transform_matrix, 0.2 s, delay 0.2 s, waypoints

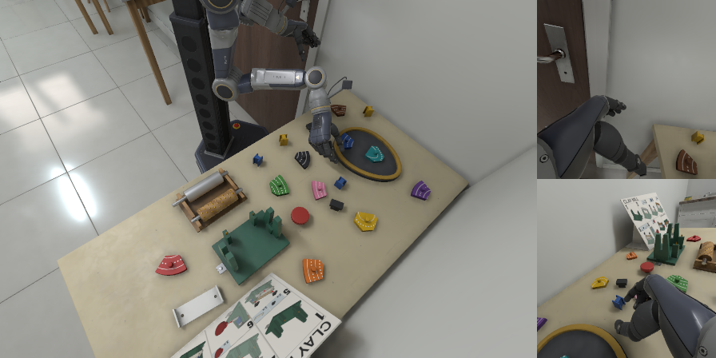R 496 -339 885, 71 -18 -68, -24 -97 0, 23, tips 15 21 124, 15 73 126, 6 44 74, -10 40 66, -21 39 59. L 309 61 947, 70 -19 -69, -26 -96 0, 96, tips 15 12 123, 21 -106 124, 4 -106 125, -13 -107 122, -28 -104 102. Base. Camera 388 -857 1522, -10 49 -87, 96 29 5
right matrix: 0.663 -0.242 0.708 0.496 -0.164 -0.970 -0.177 -0.339 0.730 0.001 -0.683 0.885; gripper: 0.023; thumb: 0.015 0.021 0.124; index: 0.015 0.073 0.126; middle: 0.006 0.044 0.074; ring: -0.010 0.040 0.066; little: -0.021 0.039 0.059
left matrix: 0.669 -0.263 0.696 0.309 -0.179 -0.965 -0.193 0.061 0.722 0.004 -0.692 0.947; gripper: 0.096; thumb: 0.015 0.012 0.123; index: 0.021 -0.106 0.124; middle: 0.004 -0.106 0.125; ring: -0.013 -0.107 0.122; little: -0.028 -0.104 0.102
base: 0.000 0.000 0.000

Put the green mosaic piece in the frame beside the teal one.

right matrix: 0.662 -0.300 0.687 0.411 -0.206 -0.954 -0.218 -0.398 0.721 0.003 -0.693 0.882; index: 0.015 0.072 0.126; ring: -0.010 0.040 0.065
left matrix: 0.670 -0.276 0.689 0.309 -0.190 -0.961 -0.201 0.061 0.718 0.004 -0.696 0.947
base: 0.000 0.000 0.001
